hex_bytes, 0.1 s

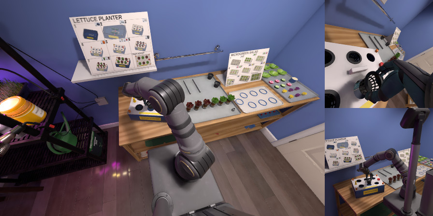R -83 594 465, 1 100 1, 89 -1 46, 51, tips 13 6 105, 20 70 106, 5 70 106. Base. Head -13 55. Camera 1517, 0 82 58, 100 0 0

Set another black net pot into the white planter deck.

8048008148008008008CB800800800800800800800800800800800800800800
